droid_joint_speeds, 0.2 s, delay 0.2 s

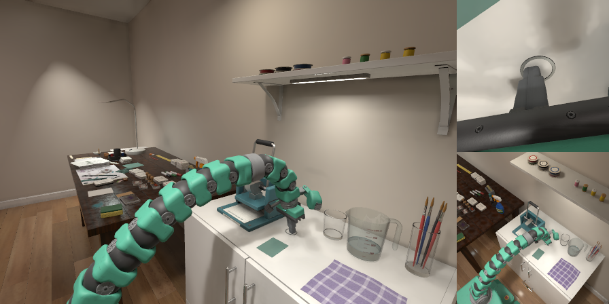R joints 8 16 1 10 -1 27 0, 732 -114 14, 25 -3 -97, 17 99 1, 0. Torso joints 22. Camera 26 -599 498, 60 77 -21, 79 -61 2

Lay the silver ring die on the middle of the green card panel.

[0.11, -0.04, 0.11, 0.04, -0.06, 0.02, -0.37, 1.00, 0.000]
